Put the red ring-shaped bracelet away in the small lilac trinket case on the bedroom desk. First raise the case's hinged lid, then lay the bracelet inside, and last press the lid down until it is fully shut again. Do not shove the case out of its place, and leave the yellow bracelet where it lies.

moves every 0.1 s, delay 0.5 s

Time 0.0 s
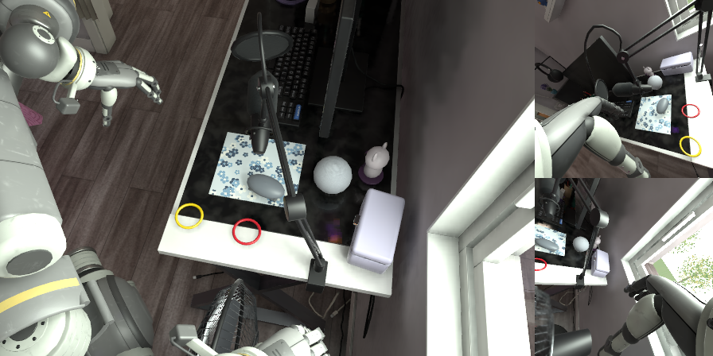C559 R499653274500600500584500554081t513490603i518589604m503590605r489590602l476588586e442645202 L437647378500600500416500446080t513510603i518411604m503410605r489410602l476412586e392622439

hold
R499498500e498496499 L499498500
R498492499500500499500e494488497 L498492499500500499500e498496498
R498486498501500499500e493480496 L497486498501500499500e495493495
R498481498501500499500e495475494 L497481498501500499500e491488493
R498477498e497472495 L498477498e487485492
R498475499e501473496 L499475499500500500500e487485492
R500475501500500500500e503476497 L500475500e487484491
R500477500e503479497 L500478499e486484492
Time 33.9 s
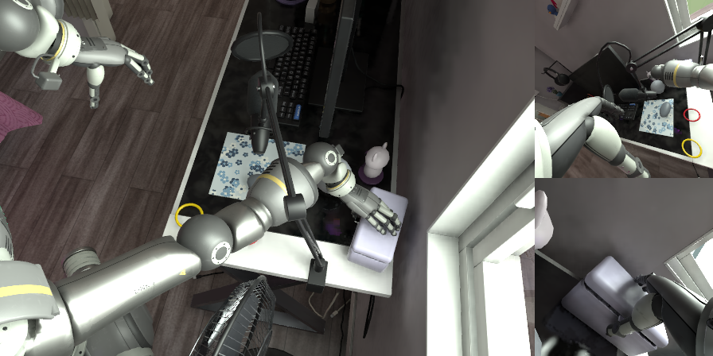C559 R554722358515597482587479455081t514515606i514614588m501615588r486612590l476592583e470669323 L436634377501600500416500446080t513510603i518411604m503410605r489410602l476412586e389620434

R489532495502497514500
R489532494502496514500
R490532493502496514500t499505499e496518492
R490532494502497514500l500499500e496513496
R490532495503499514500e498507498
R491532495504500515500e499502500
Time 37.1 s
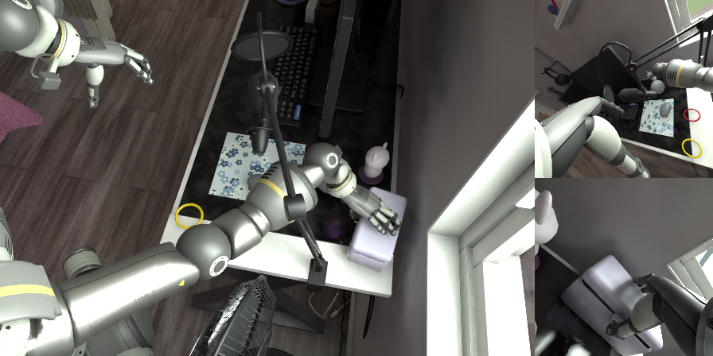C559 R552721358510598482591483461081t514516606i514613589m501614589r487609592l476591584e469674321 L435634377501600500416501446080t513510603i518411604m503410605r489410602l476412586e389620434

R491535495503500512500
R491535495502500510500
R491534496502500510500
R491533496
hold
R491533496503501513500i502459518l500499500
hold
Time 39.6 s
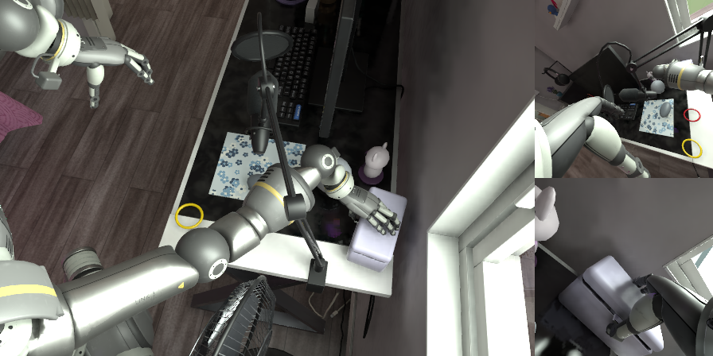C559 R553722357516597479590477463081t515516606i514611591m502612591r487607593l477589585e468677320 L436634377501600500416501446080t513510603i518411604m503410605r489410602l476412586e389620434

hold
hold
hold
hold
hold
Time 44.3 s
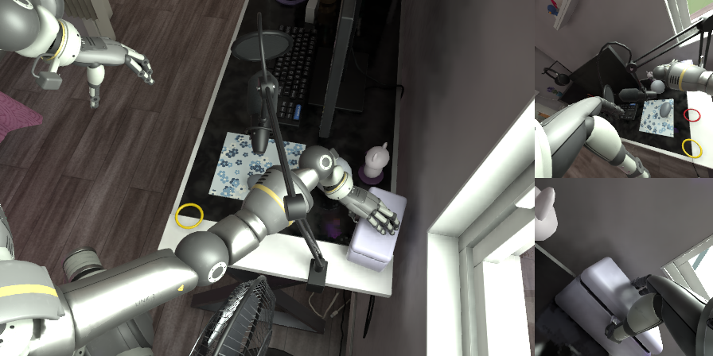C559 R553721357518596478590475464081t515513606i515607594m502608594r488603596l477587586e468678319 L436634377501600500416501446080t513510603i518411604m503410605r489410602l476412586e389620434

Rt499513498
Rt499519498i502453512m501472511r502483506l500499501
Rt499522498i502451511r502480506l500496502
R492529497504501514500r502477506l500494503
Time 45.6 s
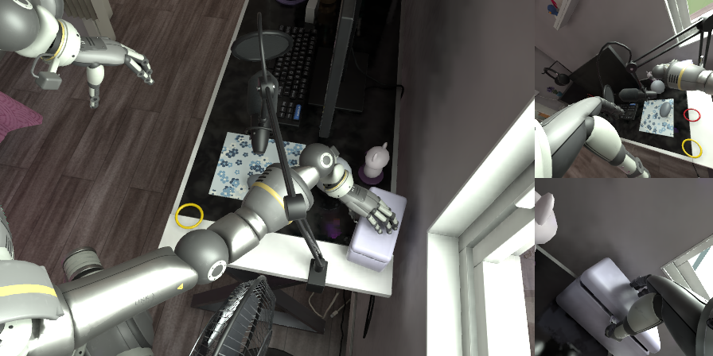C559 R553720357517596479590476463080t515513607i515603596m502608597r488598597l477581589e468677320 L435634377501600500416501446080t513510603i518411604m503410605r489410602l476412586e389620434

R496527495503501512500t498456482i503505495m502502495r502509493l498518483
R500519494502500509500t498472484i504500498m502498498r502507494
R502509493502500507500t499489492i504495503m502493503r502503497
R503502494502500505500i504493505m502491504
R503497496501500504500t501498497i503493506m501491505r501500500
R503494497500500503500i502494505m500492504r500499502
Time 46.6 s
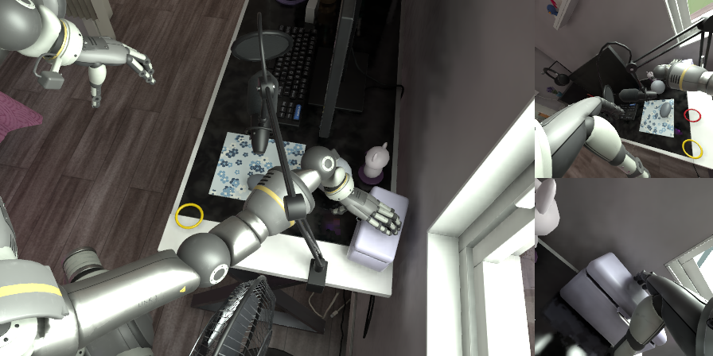C559 R553722356514597479591479463081t512469590i518613586m504614588r490613586l475603572e468679318 L436634378501600500416500446080t513510603i518411604m503410605r489410602l476412586e389620434

Rm500502499
hold
hold
hold
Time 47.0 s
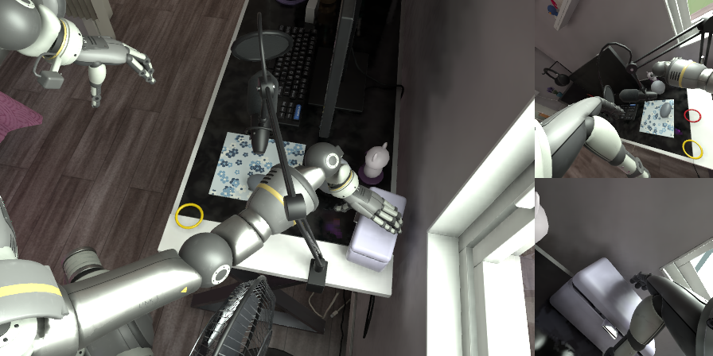C559 R554718356513597479591480463081t513469589i519608591m504607592r490611587l475604572e468678318 L436634378501600500416501446080t513510603i518411604m503410605r489410602l476412586e389619434

hold
hold
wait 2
R500503500
hold
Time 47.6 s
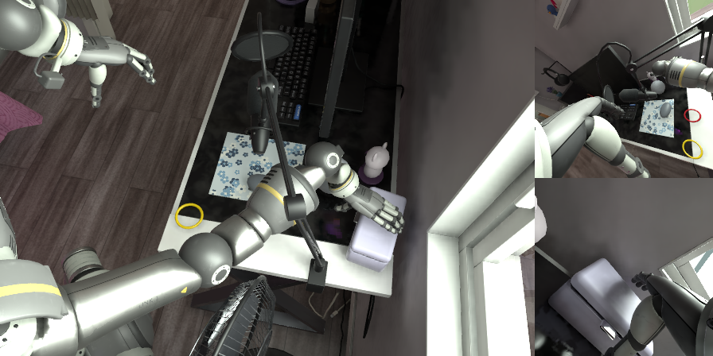C559 R554718355512597479591481463081t513469589i517610589m503611591r489611587l474604571e469678318 L436634378501600500416500446080t513510603i518411604m503410605r489410602l476412586e389620434

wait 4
R500501500
hold
hold
hold
R498506499
R497512498
R495518499500500501500
R493520501501500502500t500502502i500499502m500498502r500498502l501498503
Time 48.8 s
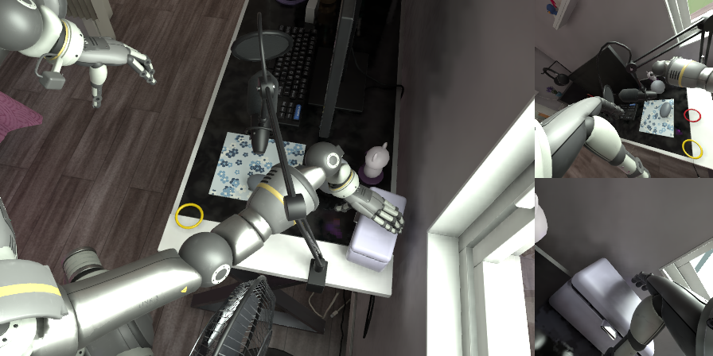C559 R554718355512597479591481463081t513469589i517610589m503611591r489611587l474604571e469678318 L436634378501600500416500446080t513510603i518411604m503410605r489410602l476412586e389620434

R492522501501501504500t500505505i501494506m500493506r500495504l502495505
R493523500502501506500i501491508r500495504l502495505
R493524500502501508500l501496504
R493526499502501510500l500497503
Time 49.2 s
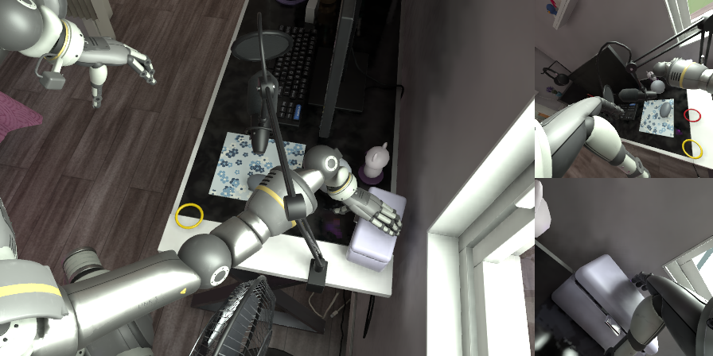C559 R553721355512597479591481463081t513469589i517610589m503611590r489611587l474604571e468679318 L436634378500600500416500446080t513510603i518411604m503410605r489410602l476412586e389620434

Rl500497503
R494525498t500499499i502491507m502490506r501497502l499503497
Rt500503501i502488509m502488507r501496503
Rt500512506i502484512m502484509r502494504
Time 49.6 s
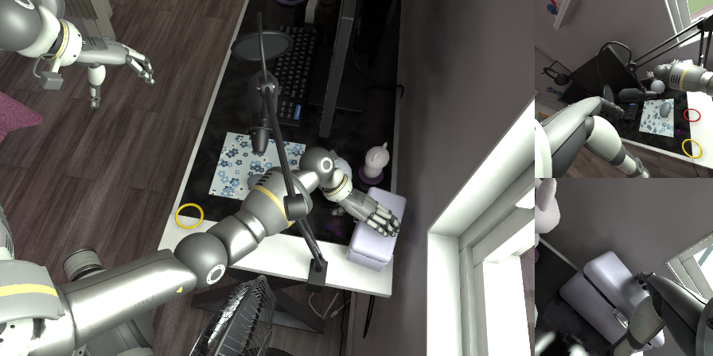C559 R551723356513597480591480463081t513473593i516617584m502619586r489613587l476599576e467679319 L436634378501600500416500446080t513510603i518411604m503410605r489410602l476412586e388620434

Rt501523511i501478517m502481512r502491507
Rt501524510i501477517m502480512
Rt501519507m502481512
Rt500513503i502478516
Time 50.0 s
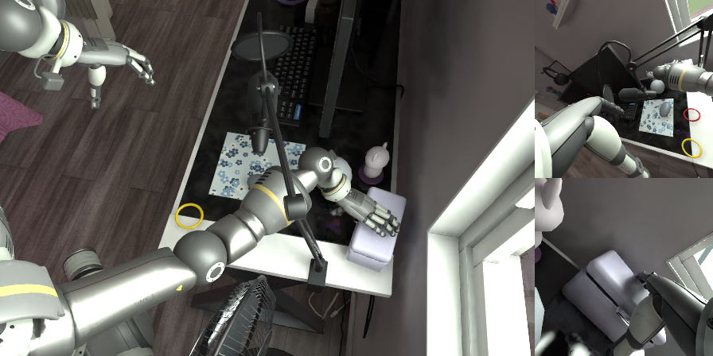C559 R551724357513597479590479462081t513473593i515620581m501622583r488616583l476598577e467679320 L436635378500600499416500446080t513510603i518411604m503410605r489410602l476412586e388620434

Rt500508502r501492506
Rt500506501
Rm502482511
Rt500503500i502478515
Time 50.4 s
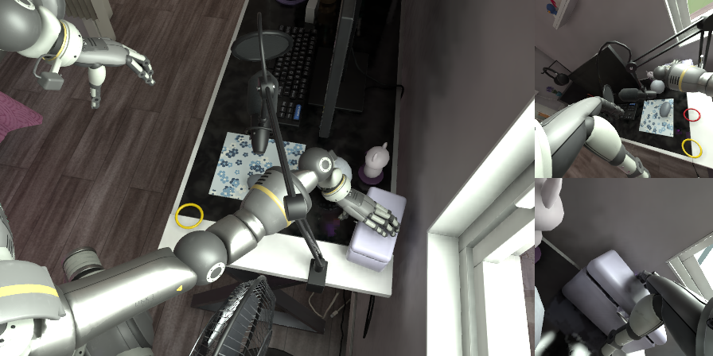C559 R551724357514597479590479462081t513495604i515619581m501621583r488616584l475601575e467679320 L436634378501600500416500446080t513510603i518411604m503410605r489410602l476412586e389620434

Rl500500501
Ri502478515m502481511
Ri502478515l501499501
Ri502478516m502481512
hold
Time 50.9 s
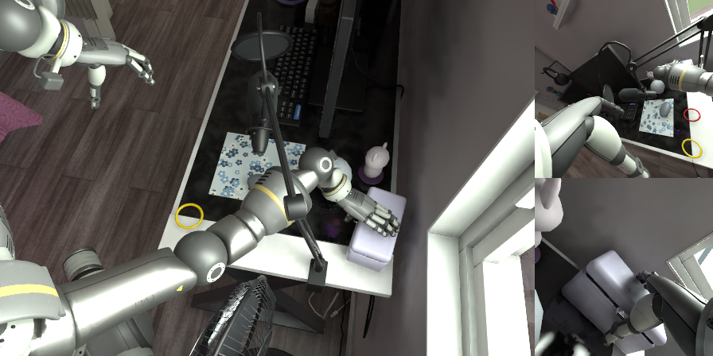C559 R551724357514597479590479462081t513507606i515618582m501620583r488615584l475601575e467679320 L436634378501600500416500446080t513510603i518411604m503410605r489410602l476412586e389620434

Ri502478516
Rt500501500i502477515
hold
Ri502477515
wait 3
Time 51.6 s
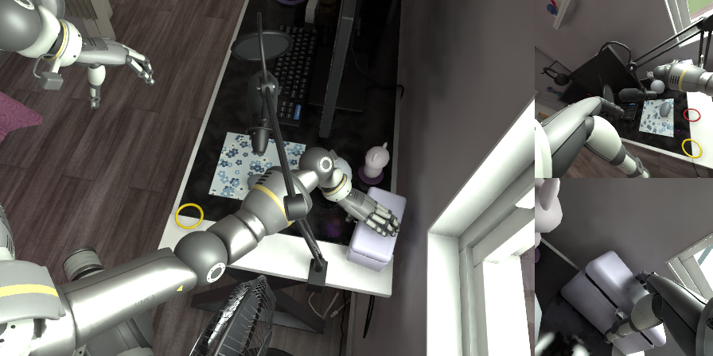C559 R551724356514597480590479462081t513509606i515617583m501619584r488614585l476599577e467679319 L436634378501600500416500446080t513510603i518411604m503410605r489410602l476412586e389620434

Rm502481511
Rl500500499
Ri502477515
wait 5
Rl499502498
Rt500501500
hold
hold
Rl500501499
hold
hold
R492526498503500511500t500502500i502476515
R492527498503500512500t500504501m502480512
Ri502475516r502493505
hold
Rt501522496i502454521m502460518l500499501
Rt502535486i502441521m503446519l500496503
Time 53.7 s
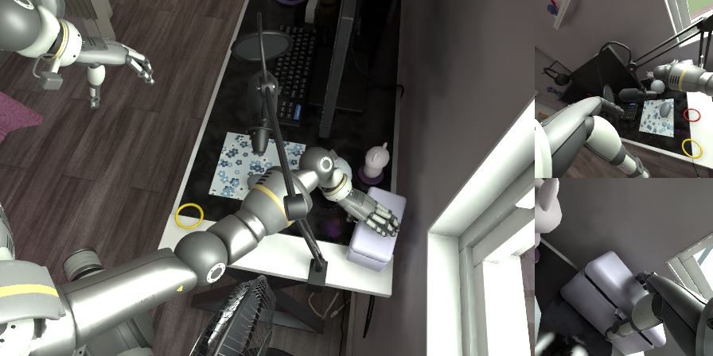C559 R551724356514597480590479462081t514510606i515617583m501619585r488614586l476598578e467679319 L436634378501600500416500446080t513510603i518411604m503410605r489410602l476412586e389620434

Rm503446518l500493506
Rt503529489i502442518l500491507
Rt501512493l500491506
Ri503443517m504447515l500491505
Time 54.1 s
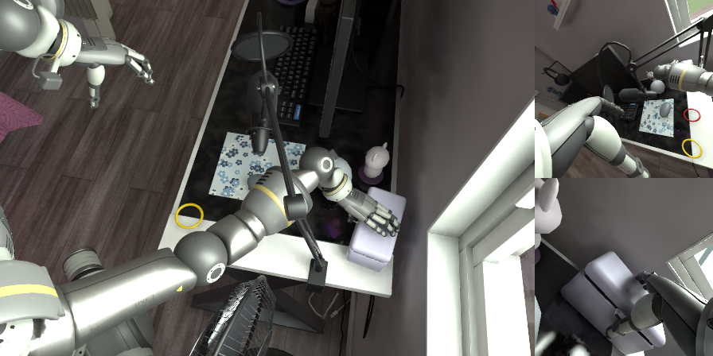C559 R551723357513597480590480462081t513513607i515617583m501619585r488613586l476598578e467679319 L436634377501600500416500446080t513510603i518411604m503410605r489410602l476412586e389620434

Ri503443516l500491505
Rt499510491i503444514m504449513r500497502l500491504
Rt499509494i502449514m504454513
R492533492503500516500t498494503i502460514m504468512r500499501l499500500
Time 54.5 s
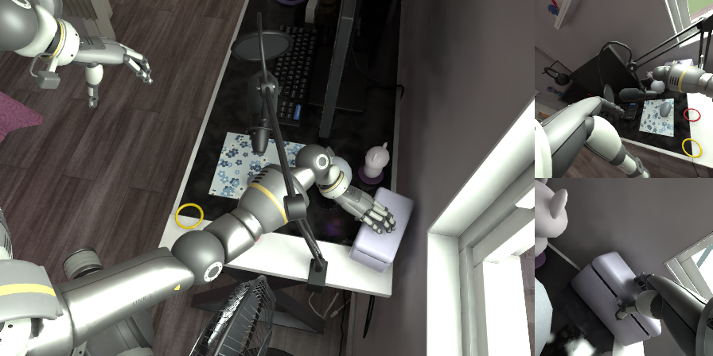C559 R550723358515597480590479463066t514537601i514614587m499617588r489610588l477592583e466679320 L435634378501600500416501446080t513510603i518411604m503410605r489410602l476412586e389620434

R488533492503499516500t495461503i502484509m503487506r500503498l498513492
R486533493503498517500t496444494i503500500m503497500r500505497l496520485e499512490
R485533494502497516500t497445487i503500499m503498499l498519483e499512490
R487528495502498514500t500465484m503492504
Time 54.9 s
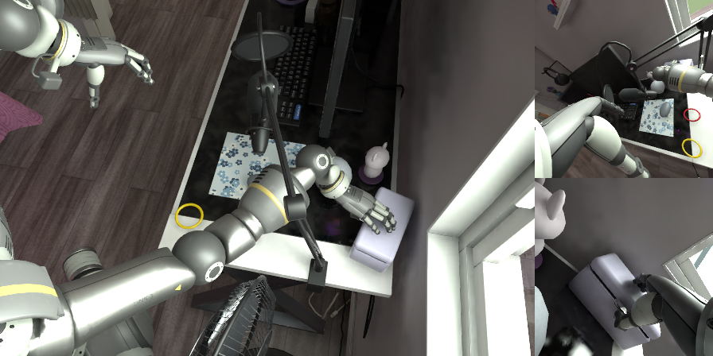C559 R551722358517596479590476463065t515534601i514610590m499613591r489607590l476584588e466679320 L435634378501600500416500446080t513510603i518411604m503410605r489410602l476412586e389620434

R488524495502498513500t501485490i503488511m504486509l501505494
R487522496501497512500t502495494i503483514m504484510r500493506
R487523497501497511500i503480517m504481512r500491507
R490523498i503478518m504479513r500490508
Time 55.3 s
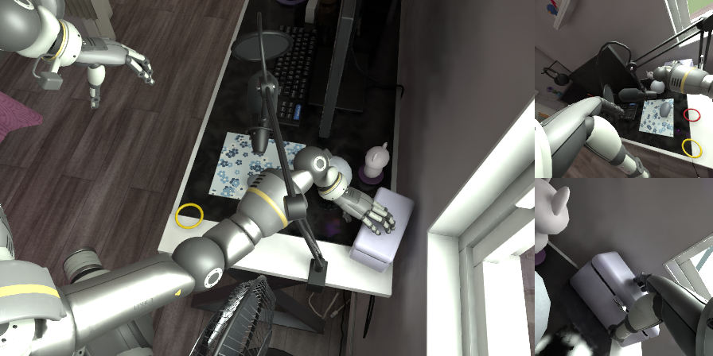C559 R549723357515596478592478466081t512504606i515616585m501618587r489611588l474594582e465683317 L436634378501600500416500446080t513510603i518411604m503410605r489410602l476412586e389620434

R492523498501500510500i503476519m504477514r500489508
R494520498500499508500i503473519m504475514r499488509
R497517497500499507500i503471519m504474514r499488509
R500514497500500506500i503471517m504472513r499490507
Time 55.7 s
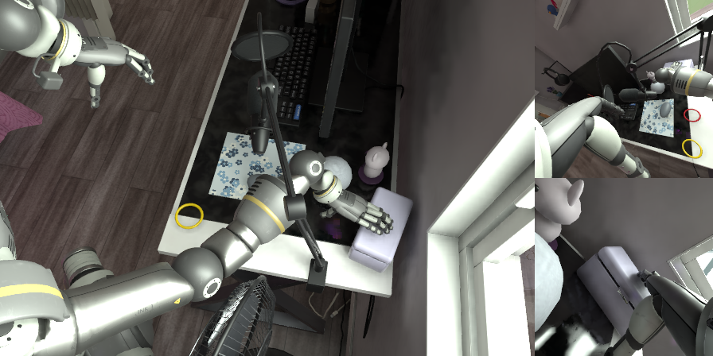C559 R546725356513597478594481471081t512470590i517622578m502624581r490618582l474605570e464687314 L436634377501600500416501446080t513510603i518411604m503410605r489410602l476412586e389620434

R501511498500500505500i503472515m504473512
R503505498500500505500i502474513m503476510 L502501501
R504499499500501506500m503480508r500502499
R503498500501502506500i501484507m502486505r500506496
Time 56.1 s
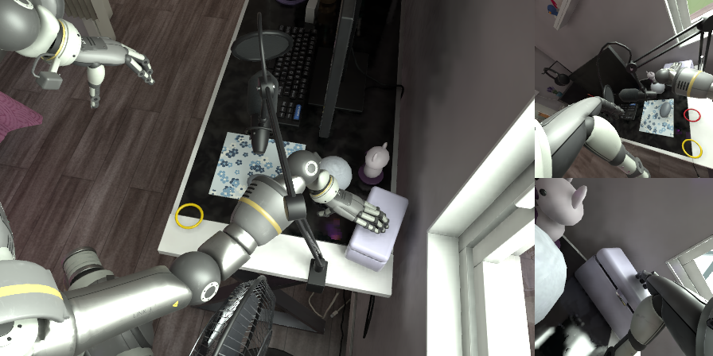C559 R545724356515596477594480473081t513469588i517618583m502619584r490613586l474605570e463689313 L436634378501600500416501446080t513510603i518411604m503410605r489410602l476412586e389620434

R501497501502502505500i501491505m501494503r500507496
R505500503503503503500i501497502
R510502505504504501500i500503499m499512497
R511503506505505500500i500508497m498516494
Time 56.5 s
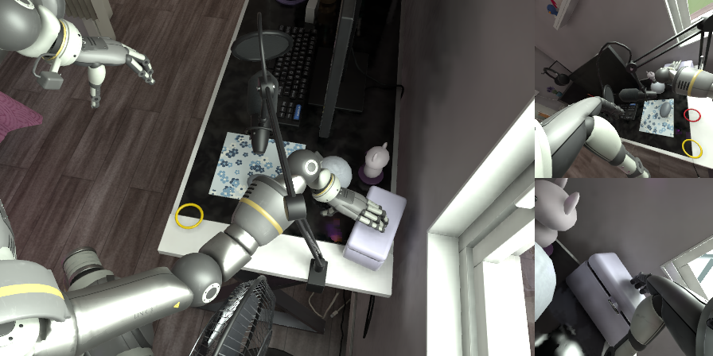C559 R547721356518595477593476474081t513469588i519603593m504603594r489603592l474605570e464688313 L436634378501600500416500446080t513510603i518411604m503410605r489410602l476412586e389620434

R510503506505504500500i500511495m498517492
R507502504503503500500i499513493m498510495r501501499
R504503502502502500500i498510493m499505497
Ri499507495
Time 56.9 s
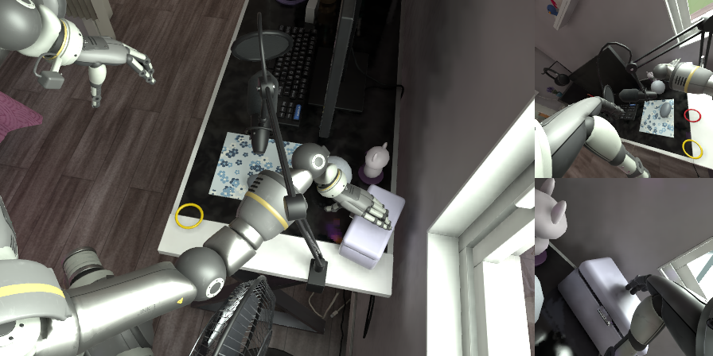C559 R549718357514597479593479469081t513469588i519592600m506591599r489610589l474605570e466685315 L436634378501600500416501446080t513510603i518411604m503410605r489410602l476412586e389620434

R500503501500500500500
hold
hold
R500503499
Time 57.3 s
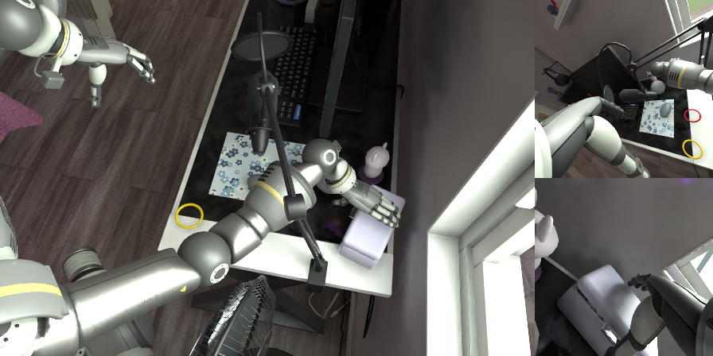C559 R553718359514598484591481463081t513469588i519603595m504609592r489611588l474605570e468678319 L436634378501600500416501446080t513510603i518411604m503410605r489410602l476412586e389619434

hold
R500503499
R500503499
hold
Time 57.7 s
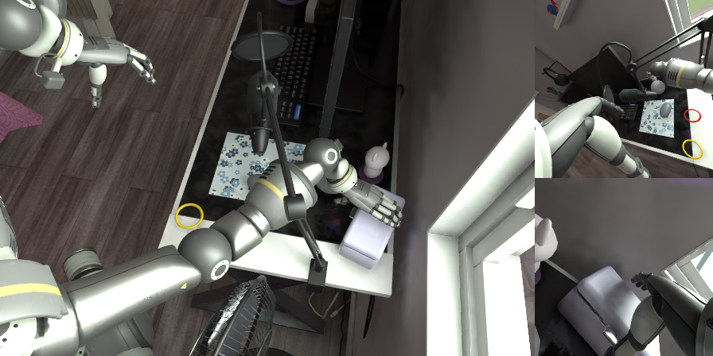C559 R554718360514598485590481462081t513469588i518610590m504611591r490611587l474605570e468677320 L436634378501600500416500446080t513510603i518411604m503410605r489410602l476412586e389620434

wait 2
R502504503501502498500
R504505505502504497500
R503505506502503497500e504487506
R502505504502503497500e504489504
R502508501
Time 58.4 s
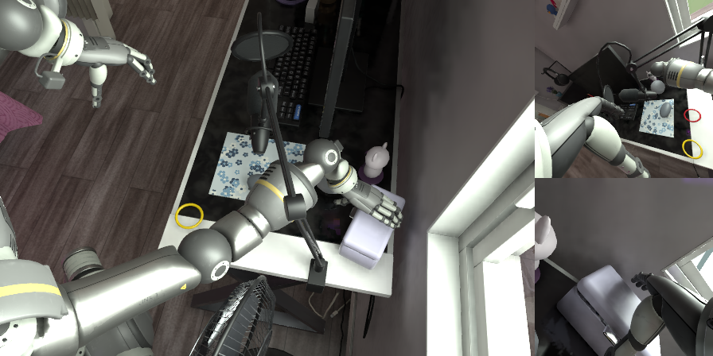C559 R554718359514598485590481462081t513469588i518610590m504611591r490611587l474605570e468677320 L436634378501600500416500446080t513510603i518411604m503410605r489410602l476412586e389620434

R500511501
R497515500501500502500
R495520500502500504500t500501502i500497502m500499501r500498502l501498502
R495523499502500505500t500505505i500492506r500494505l501496505
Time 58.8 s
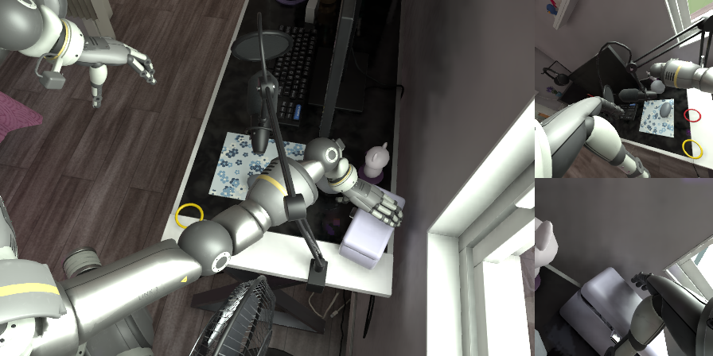C559 R555719362517598486588479458081t513469588i518610590m504611591r490611587l474605570e469673322 L436634378501600500416500446080t513510603i518411604m503410605r489410602l476412586e389620434

R494526498502500506500t500508508i500493506r500497502l502493507
R496521499502500505500t500510508i500496503l502492509
R496519497502500505500t500508506i500494505m500498501r500498501l500500501
R496519497t500500499m500498501r500499501l500500499
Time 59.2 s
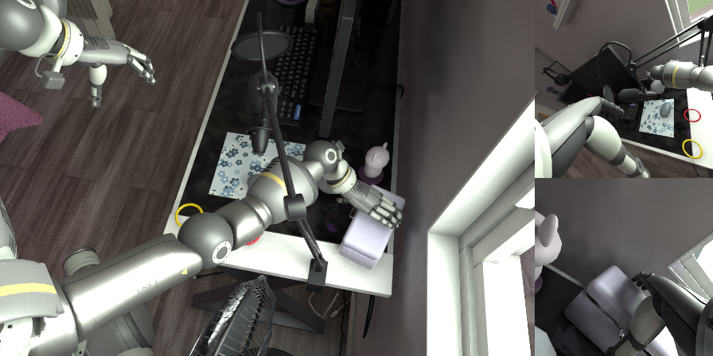C559 R555722362519597487587478456081t513469588i518613588m503613589r490612587l474605570e469670324 L436634378501600500416500446080t513510603i518411604m503410605r489410602l476412586e389620434

Rl500499501
hold
hold
hold
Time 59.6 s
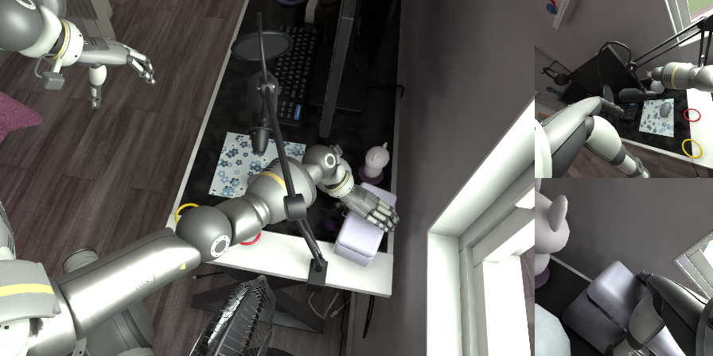C559 R554727362517598489587480456081t513474594i517614586m503611591r490611587l475604571e469666326 L436634378501600500416500446080t513510603i518411604m503410605r489410602l476412586e389620434

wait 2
R498519497502499503500
R499520496502498501500
R499520495502497500500e499529480
R499520495501497499500
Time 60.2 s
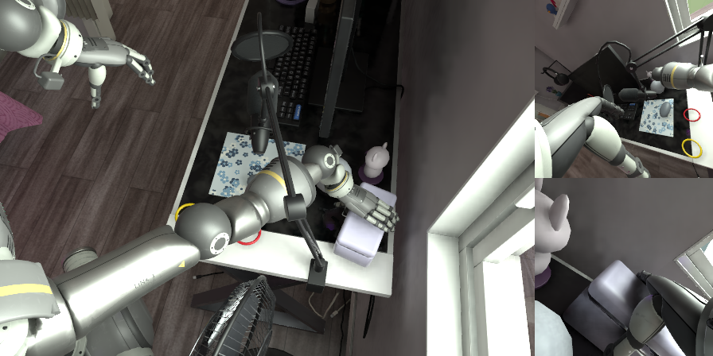C559 R554727362516598489588480456081t514473593i517616584m503609592r489613586l474606569e469666327 L436634378500600500416500446080t513510603i518411604m503410605r489410602l476412586e389620434

hold
hold
R498520495
hold
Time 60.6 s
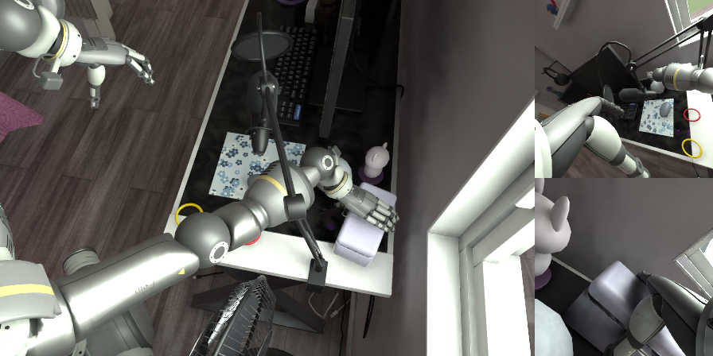C559 R554727362520598491588478457081t514473593i516615585m503609592r489612587l474606569e469670324 L436634378501600500416500446080t513510603i518411604m503410605r489410602l476412586e389620434

hold
hold
hold
hold
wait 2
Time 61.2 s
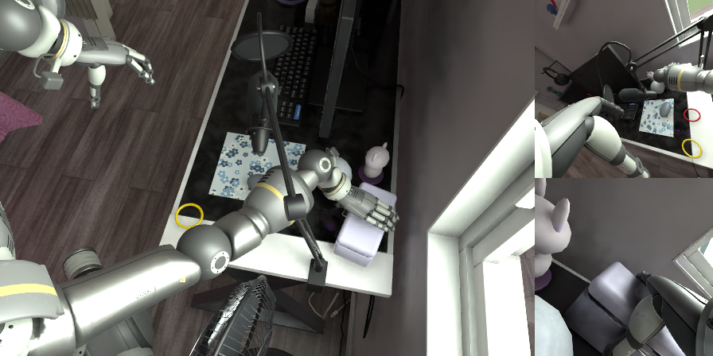C559 R554727362522597492588476458081t515472593i516615586m503609592r489612587l474605569e469675321 L436634378501600500416500446080t513510603i518411604m503410605r489410602l476412586e389620434

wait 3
R499515496t499501500i501496503r500499501l500499501
R499510497500499502500t500501500i500500501r500500501l500501500
R500504498t500500499i500500501m500501499r501500500e496509497
R500498499501499501500i500500501r500499500
R500491500500500500500r500499500
R499485500499500501500i500498501l500499501
R497483502t499500501
R494488502499500502500t499499499i501498501l500500501
R491494502498500503500t498498498i501497502r500499501
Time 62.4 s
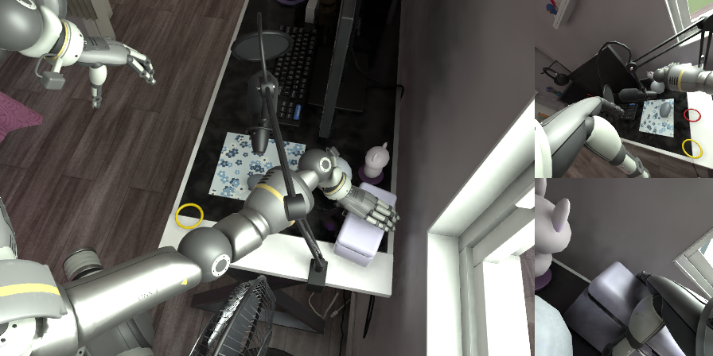C559 R554727362521597491588477458081t516472591i516617584m503609592r489613587l474606569e468677320 L436634378500600500416500446080t513510603i518411604m503410605r489410602l476412586e389620434

R489498503t498497498i501497503m500501500
R491501502499500502500r501499501
R494504501t499498499i501498502
R497504501
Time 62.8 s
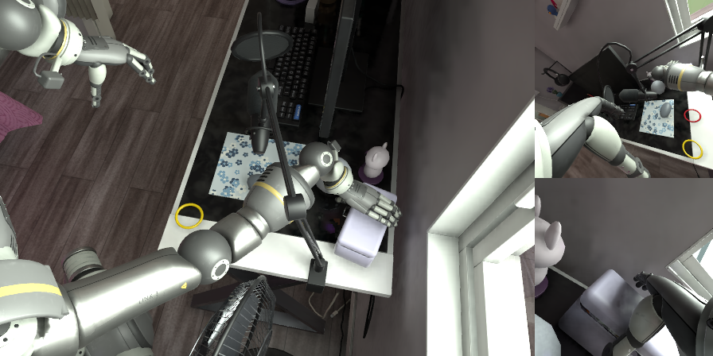C559 R554720363521597491588477458081t515472591i516614586m503610591r489612587l474605570e468678319 L436634378501600500416501446080t513510603i518411604m503410605r489410602l476412586e389620434

hold
hold
hold
hold
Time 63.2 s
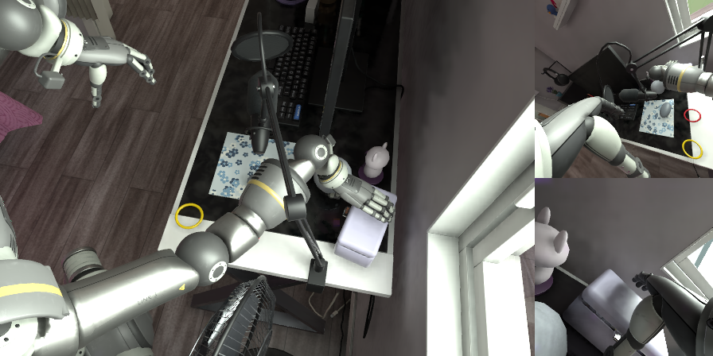C559 R550718364518598489589479458081t513470590i517612589m503611591r489611588l474605570e467680319 L436634378501600500416500446080t513510603i518411604m503410605r489410602l476412586e389620434

hold
R499500501
hold
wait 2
R501507499
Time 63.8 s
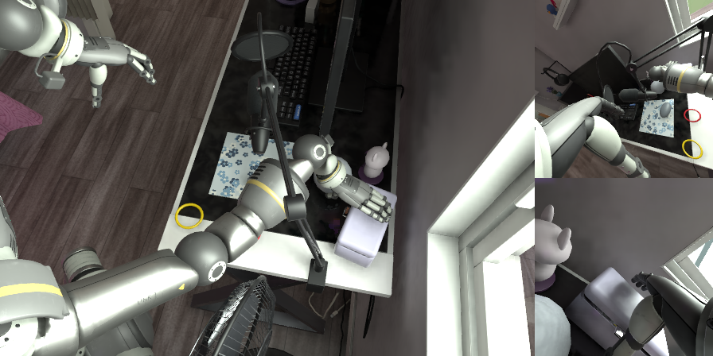C559 R549719364517598489589480458081t513469589i518610590m503611591r490611588l474605570e466680320 L436634378501600500416500446080t513510603i518411604m503410605r489410602l476412586e389620434

R501514499
R498518499501500502500e501500498
R495519499502500504500
R496522498502500506500m501497502
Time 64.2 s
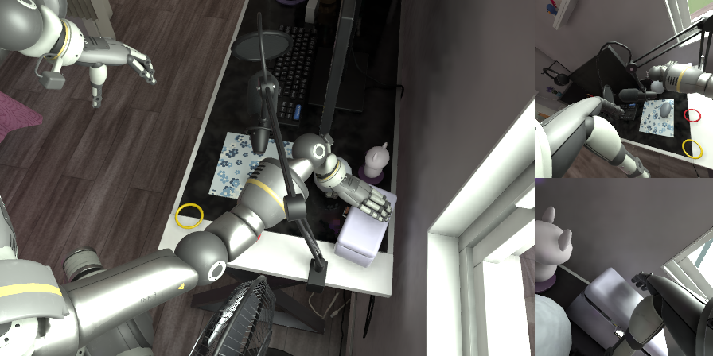C559 R549718364517598489589480458081t513469589i518610590m503611591r490611588l474605570e466680320 L436634378501600500416500446080t513510603i518411604m503410605r489410602l476412586e389620434

R497526497502500507500t500501501i500495504m500493505r499497502l501499502
R497528496503500508500t500505504i500489509m500488510r499492507l501496505
R497529495t500508507i500484513m501483514r500487511l502494507
Rt500511508i500480516m501478517r500482514l502492508
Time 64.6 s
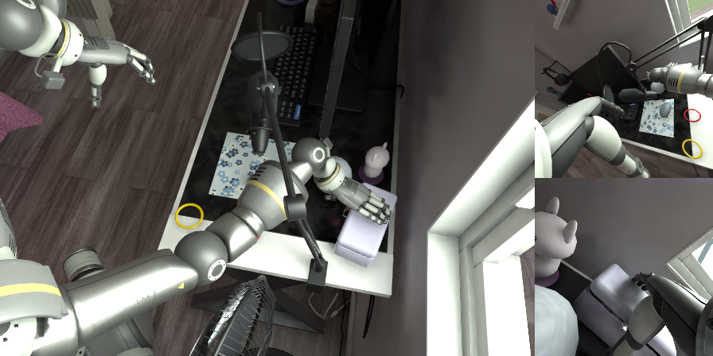C559 R549722364517598490589480458081t513469589i518613588m503614588r490611587l474605570e466679320 L436634378501600500416500446080t513510603i518411604m503410605r489410602l476412586e389620434

R498528495503501511500l501491508
Rl500490508
Rt500503502i501480514m501488507r500484511l500490507
Ri501479515m501492503r500484511l500490507
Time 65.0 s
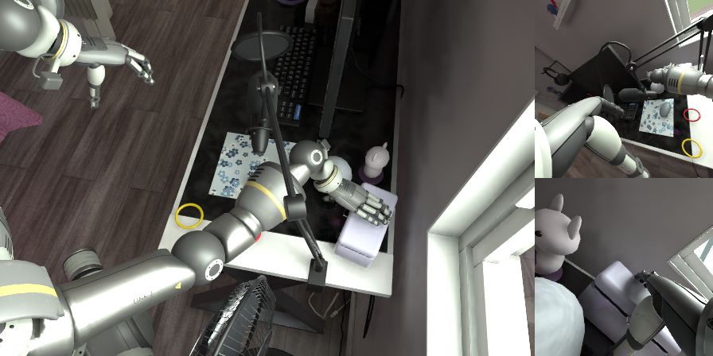C559 R548724365518598491589480459081t513471591i517618583m503621583r489617583l475603573e466679320 L436634378501600500416500446080t513510603i518411604m503410605r489410602l476412586e388620434

Ri501478515r500483511
Ri501474517l500490506
Rt500501500i501471517r500481512l500488507
Rt500502501i501468517l500488507
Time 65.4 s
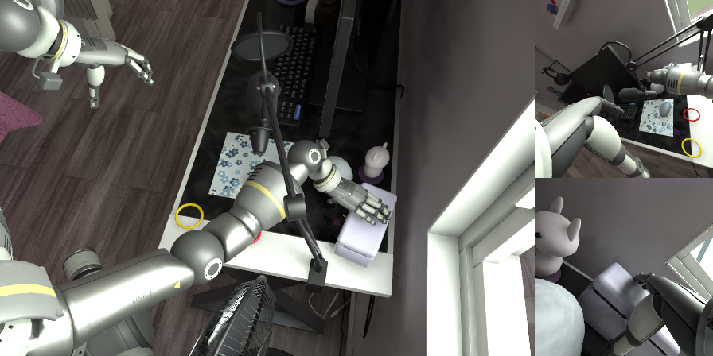C559 R548723365521597490588477459081t513480598i517615587m503618588r489614587l476593582e466679320 L435634378501600499416500446080t513510603i518411604m503410605r489410602l476412586e388620434

Ri501466516r500481511
Rt500502501r500480512
Ri501471515l500490505
Rt500501501i501474515r500481511l500490505
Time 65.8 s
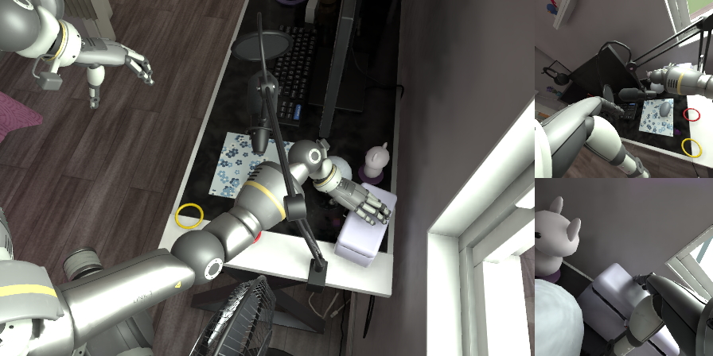C559 R549723365521597489588477459081t513482599i517614589m503616587r489613588l476591583e466679320 L435634378501600500416500446080t513510603i518411604m503410605r489410602l476412586e389620434

Rt500502501i501475514r500479511
Rt500502501i501472514r500478511l501491505
Rt500502501i501468514
Rl501490505
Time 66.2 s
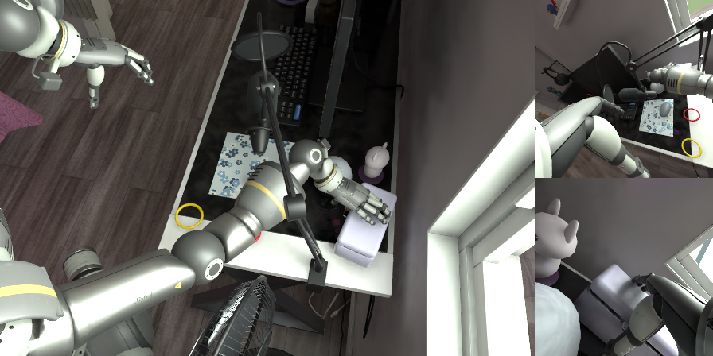C559 R549722365521597490588477459081t513484600i517611591m503613589r489611591l476588586e466679320 L435634377501600500416500446080t513510603i518411604m503410605r489410602l476412586e389620434

Rt500501501i501472514l500489505
Rt500503502i501475514l500489505
Rt500506502r500484508
Rt500509502i501473514r500491504l500491504
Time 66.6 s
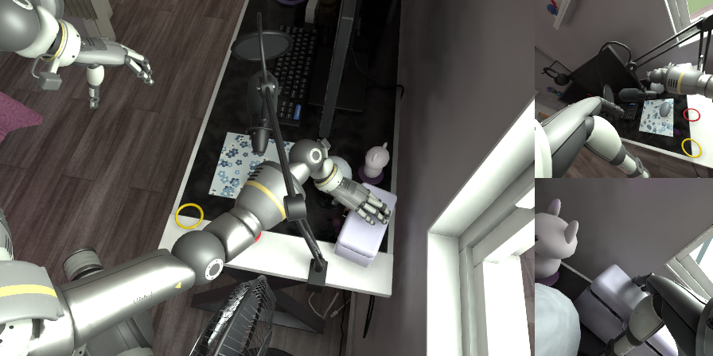C559 R549722365521597489588477459081t513486601i517611591m503612589r489610591l476588586e466679320 L435634377501600500416500446080t513510603i518411604m503410605r489410602l476412586e389620434

Rt500511501i501469513
Rt500508501r501493503l501492504
Rt500501500r501495502l501492504
Rt500488498i501474515m500498502r500496502l500501500
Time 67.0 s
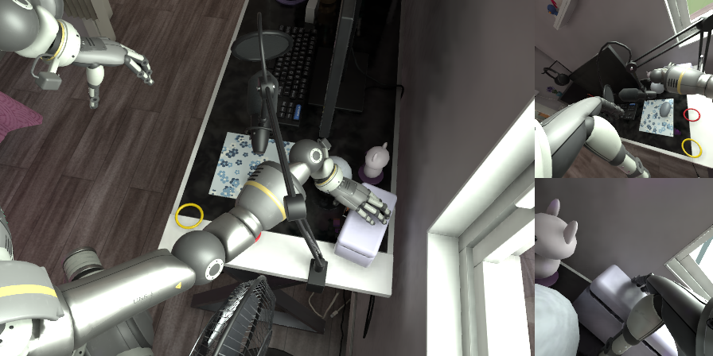C559 R549722364521597489588477459081t513489603i517611592m503612590r489610592l476587586e466679320 L435634377501600500416500446080t513510603i518411604m503410605r489410602l476412586e389620434

Rt500479492i501476514r500497502
Ri501474515r500498501
Ri501470516r500497501
Rt500494496i501466516
